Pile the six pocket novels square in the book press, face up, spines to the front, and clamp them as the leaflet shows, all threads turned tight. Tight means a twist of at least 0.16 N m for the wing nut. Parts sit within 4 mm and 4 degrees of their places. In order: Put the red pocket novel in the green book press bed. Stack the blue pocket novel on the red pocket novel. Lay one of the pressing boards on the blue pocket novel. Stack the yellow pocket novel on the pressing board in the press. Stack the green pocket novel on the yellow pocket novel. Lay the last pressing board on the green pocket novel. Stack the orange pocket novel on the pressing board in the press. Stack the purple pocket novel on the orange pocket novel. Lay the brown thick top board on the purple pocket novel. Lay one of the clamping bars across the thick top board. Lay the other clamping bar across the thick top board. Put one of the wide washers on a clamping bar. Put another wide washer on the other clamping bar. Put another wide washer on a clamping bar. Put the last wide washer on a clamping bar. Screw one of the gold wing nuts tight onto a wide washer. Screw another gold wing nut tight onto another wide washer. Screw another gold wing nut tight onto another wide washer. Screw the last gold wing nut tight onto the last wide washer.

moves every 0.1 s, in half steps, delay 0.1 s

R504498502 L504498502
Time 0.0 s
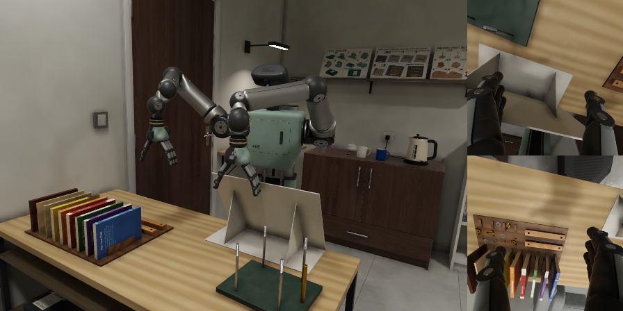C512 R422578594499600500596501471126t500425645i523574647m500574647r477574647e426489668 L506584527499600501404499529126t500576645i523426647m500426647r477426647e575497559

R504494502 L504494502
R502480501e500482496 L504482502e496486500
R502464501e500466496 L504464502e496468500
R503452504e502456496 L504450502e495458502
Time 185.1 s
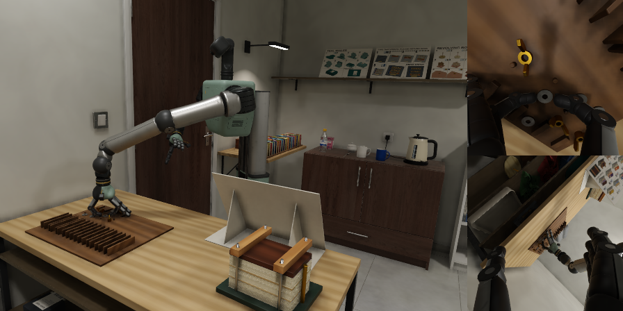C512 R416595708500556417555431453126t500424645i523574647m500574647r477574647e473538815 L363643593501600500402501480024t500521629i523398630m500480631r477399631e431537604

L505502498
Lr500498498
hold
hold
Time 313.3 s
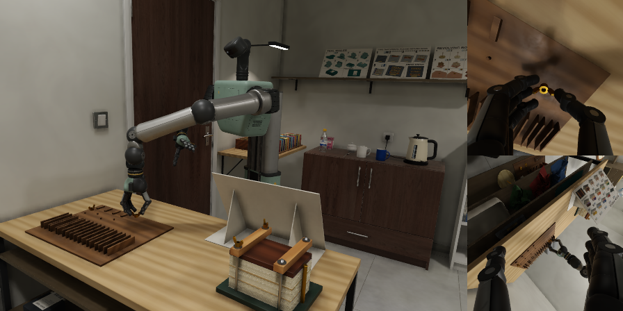C512 R431595697514556418562431463126t500424645i523574647m500574647r477574647e467537813 L404626571500600500599500488034t500524644i523482645m500472648r477483645e471524579

hold
hold
hold
hold
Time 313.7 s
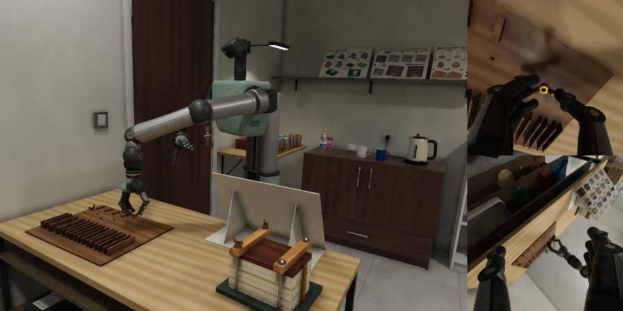C512 R430595698514556418562431463126t500424645i523574647m500574647r477574647e467537813 L403626571500600500599500488034t500524644i523482645m500472648r477483645e471524578

hold
L525488485500492500500
L552474470500484500500
L575464456500478500500
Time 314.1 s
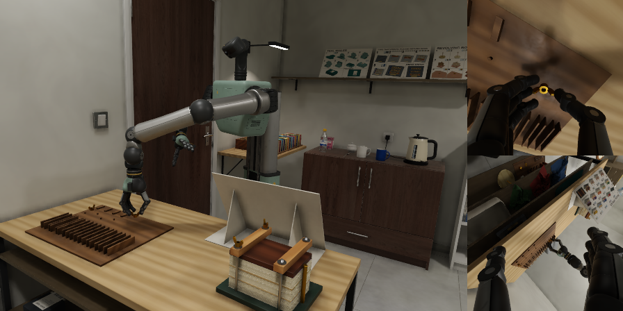C512 R430596698514556418562431463126t500424645i523574647m500574647r477574647e467537813 L405626570501600500600499490034t500524644i523482645m500472648r477483645e472523576

L584458452500474500500
R504498500 L589456450500472500500
L585458453502472501500e585472444
L584458450502472501500e581458453
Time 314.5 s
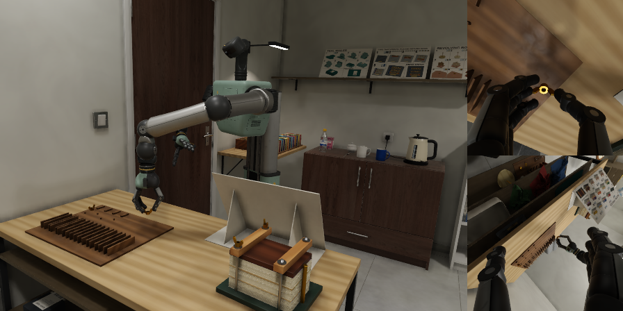C512 R431595697514556418562431463126t500424645i523574647m500574647r477574647e467537813 L422617560500600499600500509034t500524644i523482645m500472648r477483645e490518560

L587460449500472500500e581460462
L589460450500472500500e582470469
L592464449501472498500e579466474
L589466450501472498500e579472479
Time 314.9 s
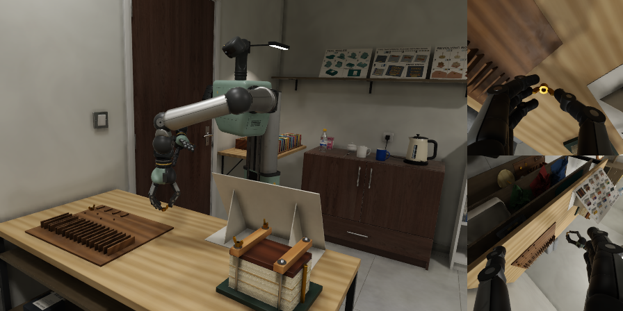C512 R430595698514556418562431463126t500424645i523574647m500574647r477574647e467537813 L440609548499600500595501530034t500524644i523482645m500472648r477483645e509510550

L589466450500470500500e587480482
L592468449500470500500e584488488
L592470449501472498500t500492498i500501500m500514496r500501500e580492492
L590472448501472498500e575490497
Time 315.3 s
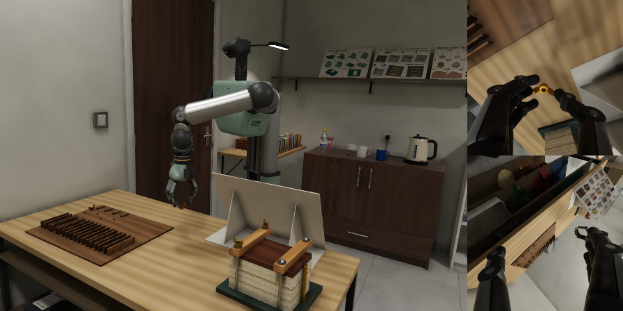C512 R430595698514556418562431463126t500424645i523574647m500574647r477574647e467537813 L459602537500600500587501550034t500524644i523482645m500472648r477483645e528505546

L592474449500470500500e572484502
L592476449500470500500e573490505
L591476451500472500500
L592478449499472497500
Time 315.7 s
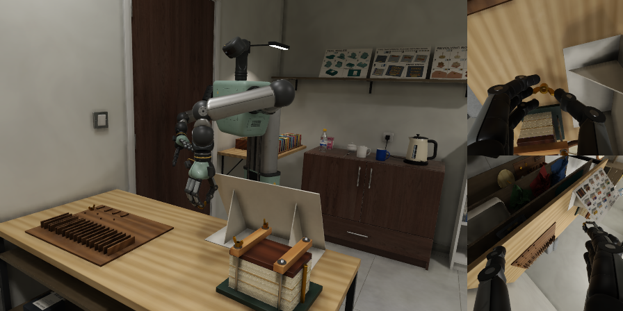C512 R430595697514556418562431463126t500424645i523574647m500574647r477574647e467537813 L479596525500600500574500568034t500524645i523483645m500473647r477484645e545503546

L590478448499470497500
L590480448500470500500
L592480449500470500500
L593482450498470499500e548504515
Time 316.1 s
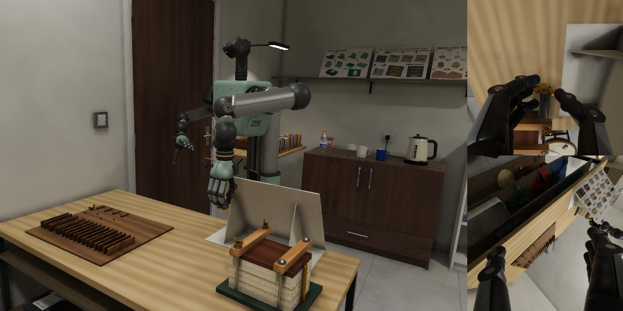C512 R430595697514556418562431463126t500424645i523574647m500574647r477574647e467537813 L498592513500600500557500582034t500524645i523483645m500473647r477484645e560505548

L592484449498470499500e538494514
L590488448498472499500e531490513
L593490447496470498500e528496511
L592492449496470498500e522496511
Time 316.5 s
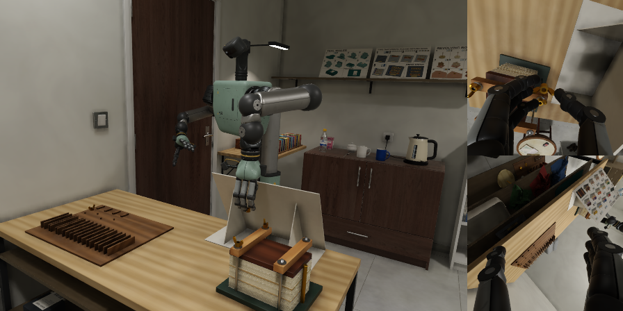C512 R431595697514556418562431463126t500424645i523574647m500574647r477574647e467537813 L518589501499600500537500593034t500524645i523483645m500473647r477484645e569505551

L593496450496470498500e518498509
L590494448496470500500e508506502
L592496449496470500500
L594498448496470498500
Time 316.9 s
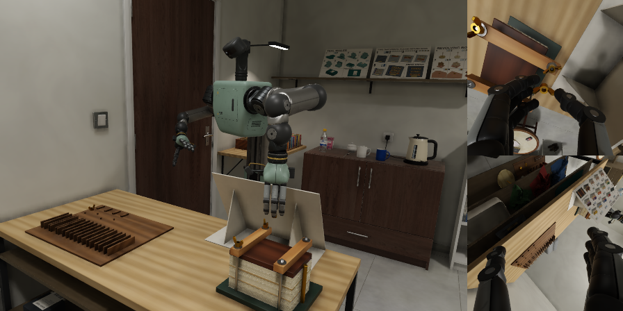C512 R431595697514556418562431463126t500424645i523574647m500574647r477574647e467537813 L538588488499600498515502599034t500524645i523483645m500473647r477484645e573505552

L589500450496472498500e480506490
L568508462496478498500e477510489
L548518474498484499500e481512489
L524512487498492499500
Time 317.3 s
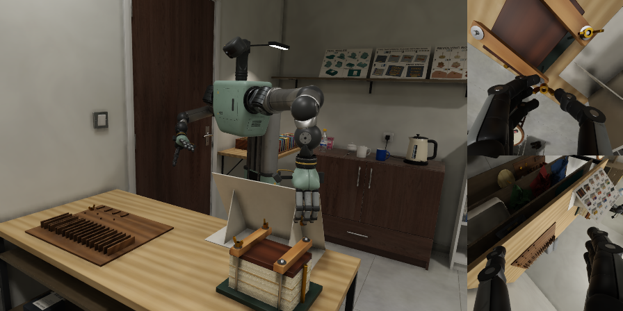C512 R431595697514556418562431463126t500424645i523574647m500574647r477574647e467537813 L556589478500600496494504600034t500524645i523483645m500473647r477484645e569507551

hold
hold
hold
hold
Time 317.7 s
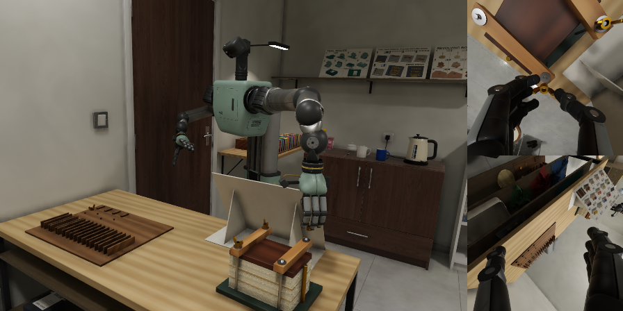C512 R431595697514556418562431463126t500424645i523574647m500574647r477574647e467537813 L559591475501600496491504599034t500524645i523483645m500473647r477484645e567507550

hold
L498496504
hold
hold
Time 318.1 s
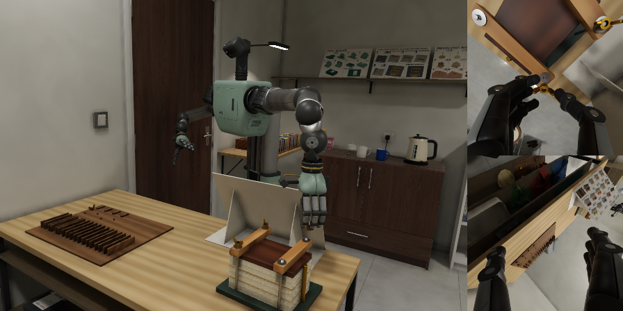C512 R431595697514556418562431463126t500424645i523574647m500574647r477574647e467537813 L559591476501600496491505599034t500524645i523483645m500473647r477484645e567507550

L500496504
hold
hold
L495510502
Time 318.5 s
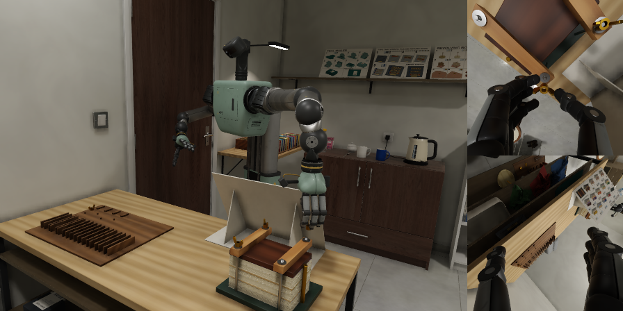C512 R431595697514556418562431463126t500424645i523574647m500574647r477574647e467537813 L559591476501600495491505599034t500524645i523483645m500473647r477484645e568507550

L491522500502500501500
L494524499
L499520502
L501514503
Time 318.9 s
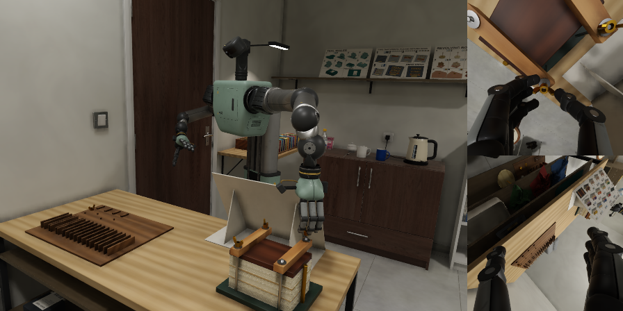C512 R430595697514556418562431463126t500424645i523574647m500574647r477574647e467537813 L557596475501600497491503600034t500524645i523483645m500473647r477484645e565508549

L501508503499502502500
L501502503499514502500
L501498503500534500500
L501498503500564500500
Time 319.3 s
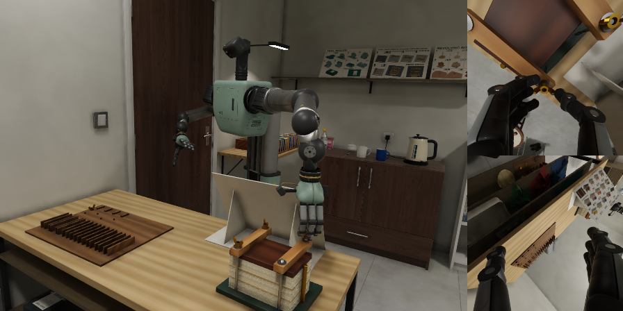C512 R431595697514556418562431463126t500424645i523574647m500574647r477574647e467537813 L557597475499600496499504600033t500524645i523483645m500473647r477484645e565509549

L501498503500588500500
L502498501500600500500
L502498501502604501500
L500498500502606501500e478508491
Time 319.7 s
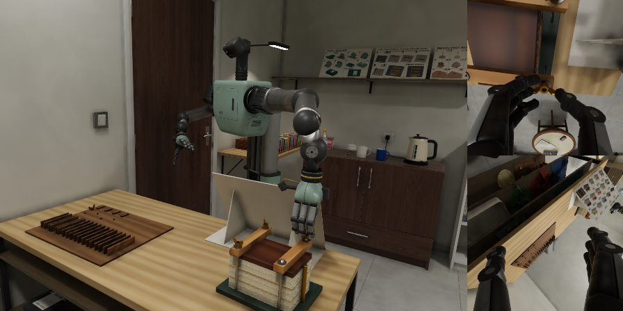C512 R431595697514556418562431463126t500424645i523574647m500574647r477574647e467537813 L558597475498600497561504579033t500525645i523483645m500474647r477484645e565509549

L500498500500604500500
L500498500500590500500
L500498500500570500500
L497498501500540500500
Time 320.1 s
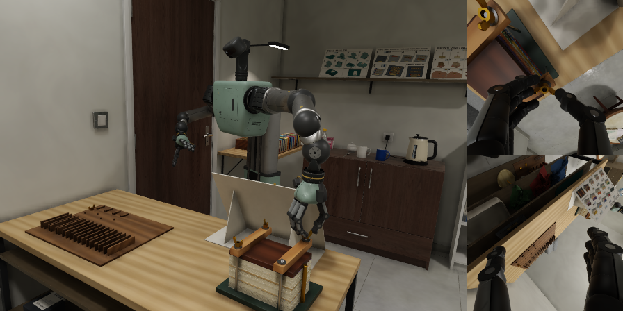C512 R431595697514556418562431463126t500424645i523574647m500574647r477574647e467537813 L558598475496600499598504521034t500525645i523483645m500474647r477484645e562510548

hold
hold
L495500502500512496500t500492498m500509498
L493500501500524491500t500497499m500503499
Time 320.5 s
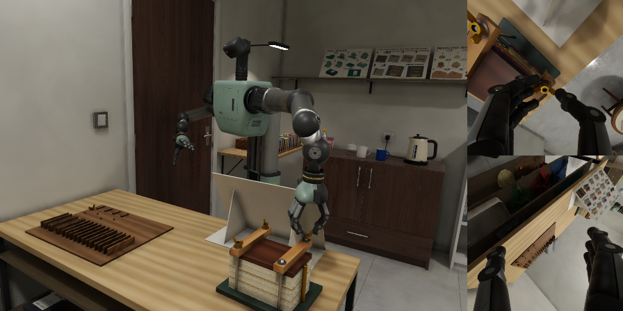C512 R431595697514556418562431463126t500424645i523574647m500574647r477574647e467537813 L558598475496600499600504509034t500525645i523483645m500474647r477484645e560510548

L495500502501530494500t500501500m500499500
L498502499501532498500i500499500r500499500
L495504488500522500500i500498500m500498500r500498500e461518490
L483504476t500499500m500498500e423532485
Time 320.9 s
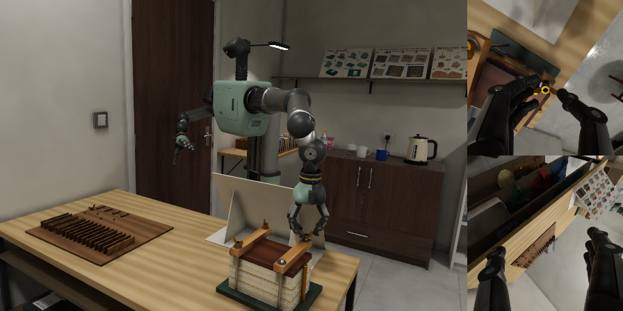C512 R431595697514556418562431463126t500424645i523574647m500574647r477574647e467537813 L557598474500600500599500486037t500528645i523483645m500473647r477483645e558510547

L466502479t500502500i500496500m500496500r500496500e422530491
L454498489t500505500i500491501m500495501r500491501
L456498508t500504500i500490501m500497500r500490501
L464498525500498500500t500500499i500495501m500501500r500494501
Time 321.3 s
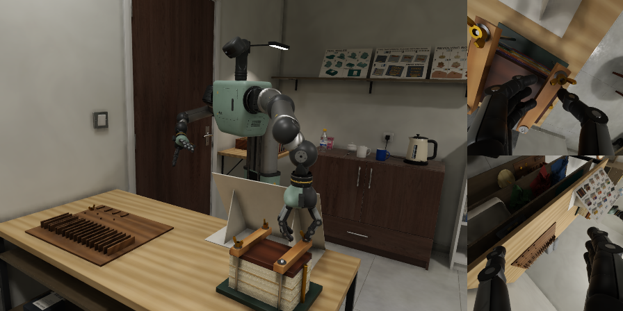C512 R430595697514556418562431463126t500424645i523574647m500574647r477574647e467537813 L549599471500600500599500485043t500530645i523477646m500470647r477478645e544515545

L479498539t500500499i500496501m500501500r500496501
L493496546500498500500t500499500i500499500m500503500
L514496545t500499500
L533498536500498500500t500499500r500501500
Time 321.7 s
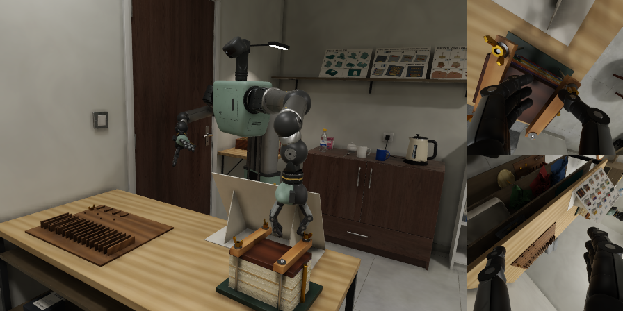C512 R431595697514556418562431463126t500424645i523574647m500574647r477574647e467537813 L545599478500600500599500486041t500530645i523472647m500471647r477472647e558511547

L548500517m500502500r500501500
L549500495500496500500t500500501i500501500
L540502473t500501501r500501500
L522502460502498501500t500501501m500502500r500501500
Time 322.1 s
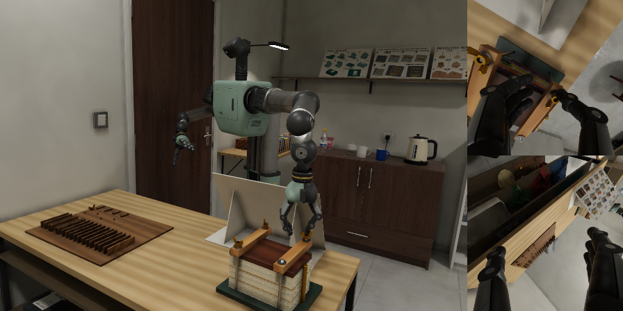C512 R431595698514556418562431463126t500424645i523574647m500574647r477574647e467537813 L554599479501600500599499488036t500526645i523473646m500473647r477473647e567511550

L495500455500498500500i500502500e381524475
L472496462498498499500r500501500e387536485
L458494482i500501500e426526493
L454498507500498500500e487496500
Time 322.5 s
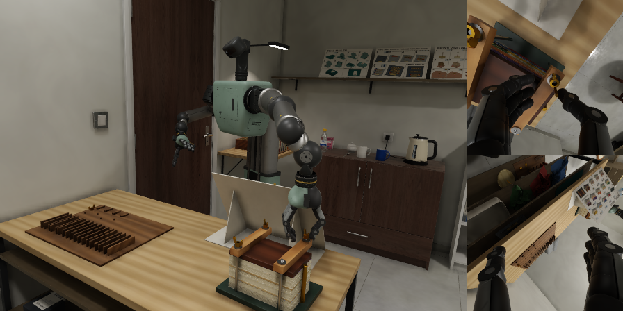C512 R430595697514556418562431463126t500424645i523574647m500574647r477574647e467537813 L552600471501600500599499489037t500529646i523474646m500474647r477474647e545516545

L469502527t500497499e554474504
L479498539
L496492540t500496499
L514492545
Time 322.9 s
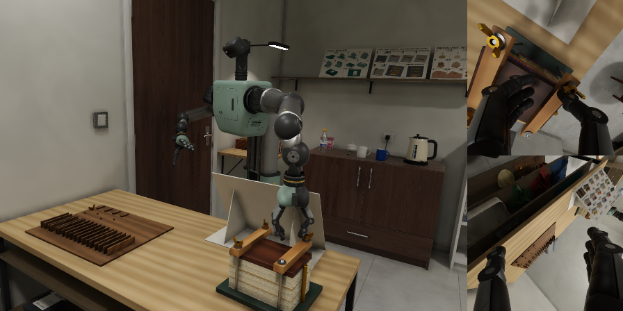C512 R431595697514556418562431463126t500424645i523574647m500574647r477574647e467537813 L546600475500600500600500490036t500528645i523475646m500475647r477474647e552513546

L531496537500498500500
L545498517500496500500
L546498493
L538500472500498500500t500503500
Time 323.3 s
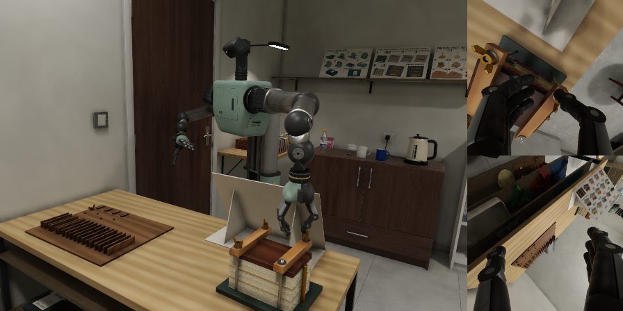C512 R430595698514556418562431463126t500424645i523574647m500574647r477574647e467537813 L552599480500600500600500491031t500523644i523475646m500475647r477474647e566512550

L519502465500498500500t500504501
L499502466500498500500t500505501e395522478
L486498469498498499500e402528486
L473492473t500503501e430522493
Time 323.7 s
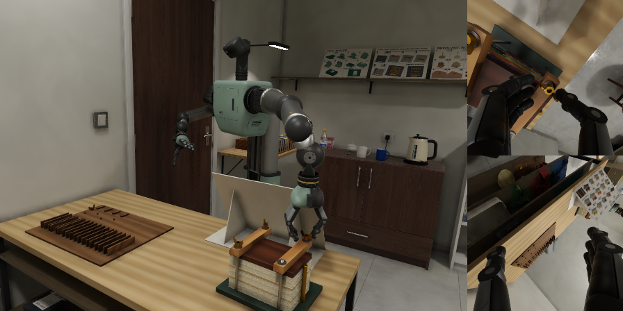C512 R431595697514556418562431463126t500424645i523574647m500574647r477574647e467537813 L555600473500600501600500493035t500527645i523475646m500475647r477474647e551515546

L461494488t500501500e462506499
L461500508500498500500e507480499
L467502526t500498499
L479498539t500496499
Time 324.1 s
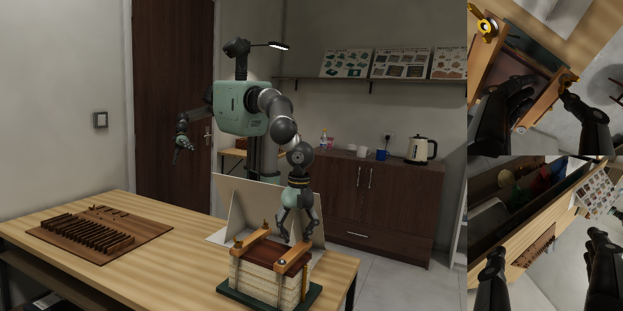C512 R430595697514556418562431463126t500424645i523574647m500574647r477574647e467537813 L548600472501600500600499494039t500531646i523475646m500475647r477474647e542516545

L498494546
L517494546499498502500t500496499
L535496537t500496500
L546498516500496500500
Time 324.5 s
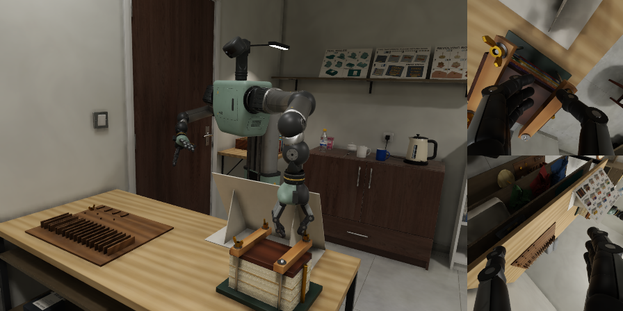C512 R431595697514556418562431463126t500424645i523574647m500574647r477574647e467537813 L548600479500600499600500494033t500526644i523475646m500475647r477474647e562511548

L547500490t500501501
L536500471503496499500t500503501
L518502464t500504501
L497500461500498500500t500505501e388528479
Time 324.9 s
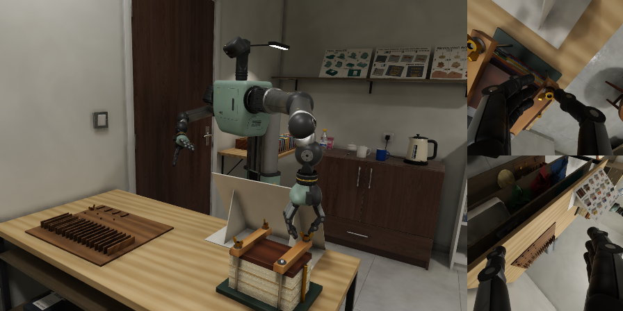C512 R431595698514556418562431463126t500424645i523574647m500574647r477574647e467537813 L556600476500600501600500497031t500524644i523475646m500475647r477474647e560512548

L476496466497500501500t500504501e410530489
L459492475496500500500
L457498501498498499500e489492499
L464500525e544470501
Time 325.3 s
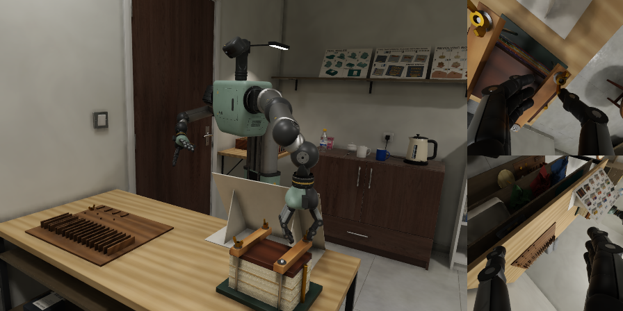C512 R430595697514556418562431463126t500424645i523574647m500574647r477574647e467537813 L550600470501600500600499498038t500530646i523475646m500475647r477474647e542518545

L478500540502498501500e589458510
L494496548t500497499e607470517
Re498500499 L517496548500498500500t500497499e596490522
L534496539t500497499
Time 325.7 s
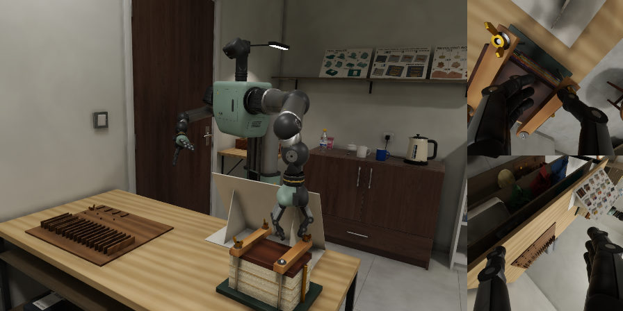C512 R431595697513556418562431463126t500424645i523574647m500574647r477574647e467538813 L546600477500600500600500498036t500528645i523475646m500475647r477474647e557511547

L547496514
L548502492502498501500t500501500
L533502478t500503501
L517500475500496500500t500503501i500501500m500501500r500501500
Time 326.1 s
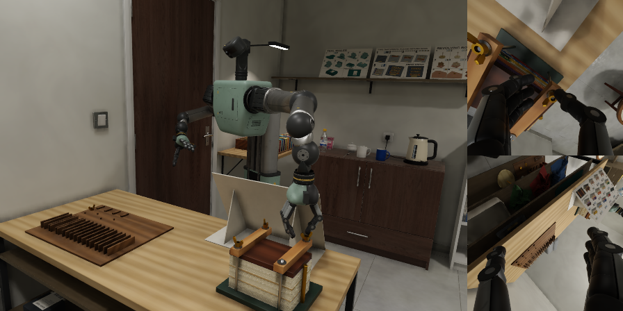C512 R431595698514556418562431463126t500424645i523574647m500574647r477574647e467537813 L555600478500600500600500500032t500524644i523475646m500475647r477474647e564511549

L504496482498480499500t500503501
L504496493498462499500t500500501m500502500
L506496501498462499500t500501500m500501500
L505498504500472500500t500496499i500501500m500502499r500501500
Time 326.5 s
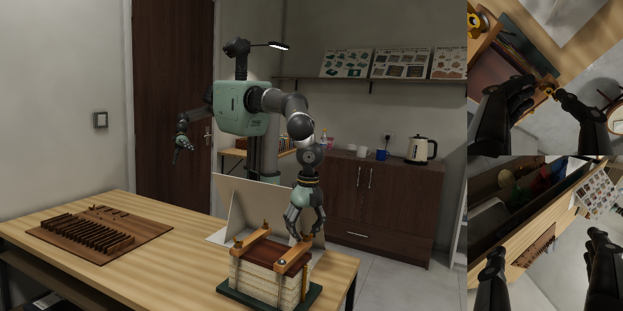C512 R430595697514556418562431463126t500424645i523574647m500574647r477574647e467537813 L556600475501600500598499518032t500526645i523475646m500476647r477475646e556513547

L508498506500484500500t500493498i500503499m500504499r500504499
L505498504t500499500i500501500m500501500r500501500
L505496504t500497500i500503500m500504500r500503500
Lt500498501i500503501r500504501
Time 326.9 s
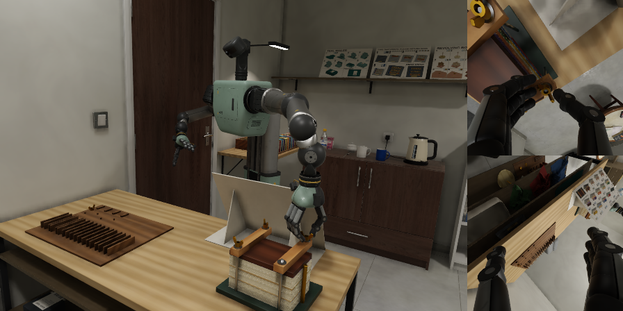C512 R431595697514556418562431463126t500424645i523574647m500574647r477574647e467537813 L557600475500600500596500528027t500522644i523477646m500478646r477477646e556513547

Li500504500m500503500
Lt500498500i500501500m500501500r500501500
L501498503500506500500t500500501i500501500r500501500
L501500503500538500500i500501500
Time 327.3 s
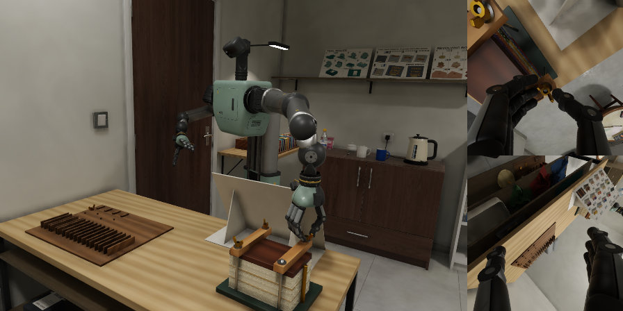C512 R431595697514556418562431463126t500424645i523574647m500574647r477574647e467537813 L557600475500600500596500528022t500520645i523480646m500481646r477480647e556513547

L503500504499576502500r500501500
L503498504501582503500
L502498501502570501500t500499499i500501500
L499498502500554500500m500502500
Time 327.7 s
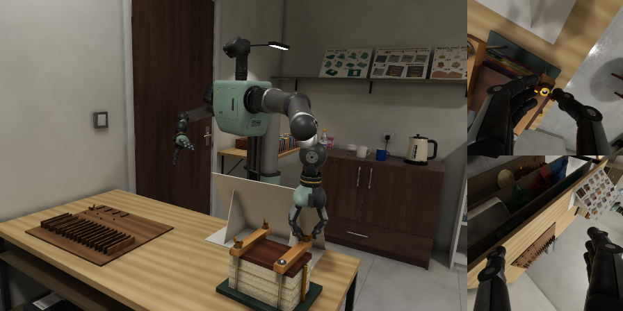C512 R431595697514556418562431463126t500424645i523574647m500574647r477574647e467537813 L558600475500600500598500479024t500521646i523481646m500480646r477481647e558513547

L498498504500540500500
L501498503500532500500
L501498503500530500500
L501496503500528500500e506488501
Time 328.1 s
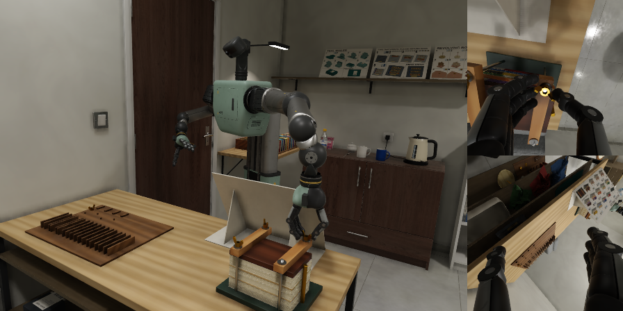C512 R431595697514556418562431463126t500424645i523574647m500574647r477574647e467537813 L558601475500600500587500450023t500521645i523481646m500481647r477481647e557512547

L501496503500528500500
L501498503500530500500t500498500
L501498503500530500500m500502500e496506500
L501496503500530500500
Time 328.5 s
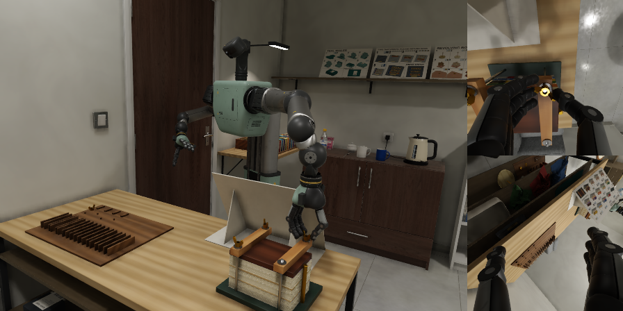C512 R431595697514556418562431463126t500424645i523574647m500574647r477574647e467537813 L558601475500600500574500433023t500521645i523481646m500480647r477481647e558511547

L501498503500530500500
L500498504500524500500m500503499
L500498504500516500500
L501498503500512500500t500497499m500504499
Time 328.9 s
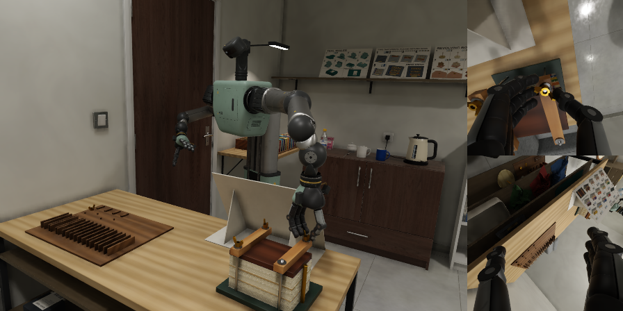C512 R431595697514556418562431463126t500424645i523574647m500574647r477574647e467537813 L558600475500600500560500420024t500521645i523481646m500480647r477481647e558511547

L501498503500498500500
hold
Lm500504499
hold
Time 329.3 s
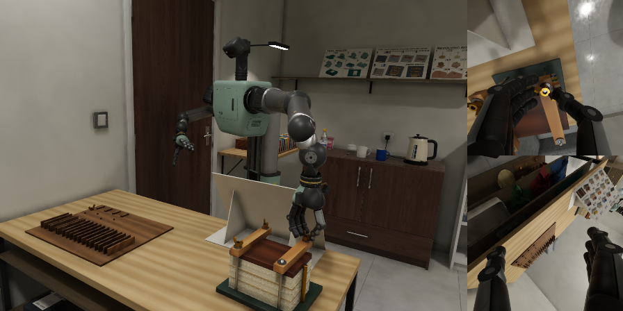C512 R431595697514556418562431463126t500424645i523574647m500574647r477574647e467537813 L558601475500600500560500420023t500521645i523481646m500480647r477481647e558511547

Lt500497499
Lt500498499i500498500m500503499r500499500
L501496503500488500500t500499499m500502499r500498500
L500492504500474500500r500499500
L500462504498478499500t500503499i500496500m500498499r500496500
L501430503t500508500i500493500m500493499r500493500
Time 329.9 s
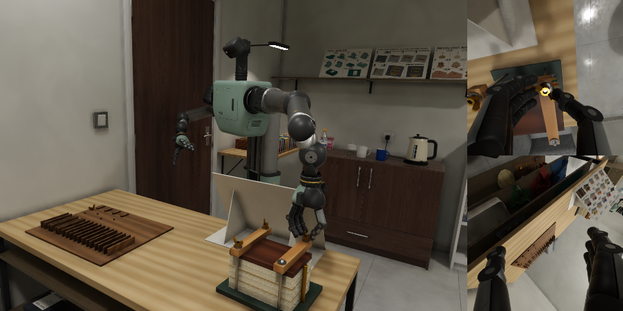C512 R431595697514556418562431463126t500424645i523574647m500574647r477574647e467537813 L558599475500600500569500428021t500520644i523480646m500481646r477480647e558511547

L500442504t500512501i500490501m500488500r500490500
Lt500511501i500491501m500489501r500491500
Li500494500m500492501
hold
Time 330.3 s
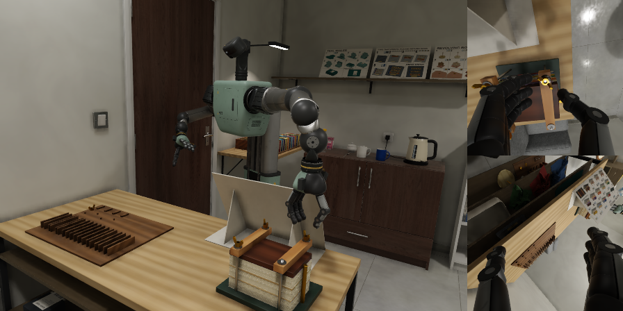C512 R431595698514556418562431463126t500424645i523574647m500574647r477574647e467537813 L558590475500600499570499429042t500530645i523470647m500471646r477470647e559508548

L501498503
hold
B501500497
B505498486
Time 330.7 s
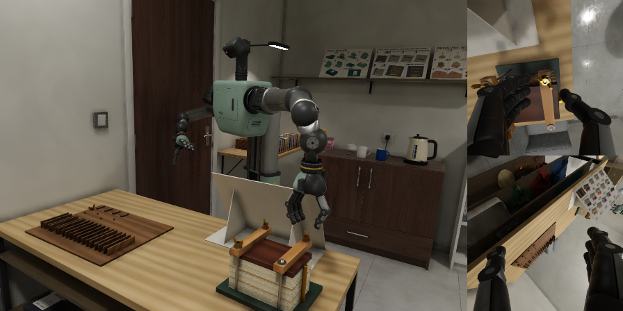C512 R431595697514556418562431463126t500424645i523574647m500574647r477574647e467537813 L558591475500600500570500429047t500533645i523468647m500468647r477468647e559508548

B510496471
L495496502 B515495456
B519493444
B521491435
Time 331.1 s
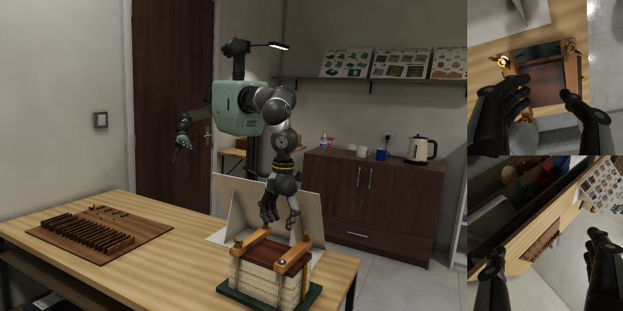C512 R427595705505556417558431457126t500424645i523574647m500574647r477574647e473537816 L531590471500600500563500422047t500533645i523468647m500468647r477468647e543508544

B523491431
L502496505500500500500 B523491430
B521491435
B518493444
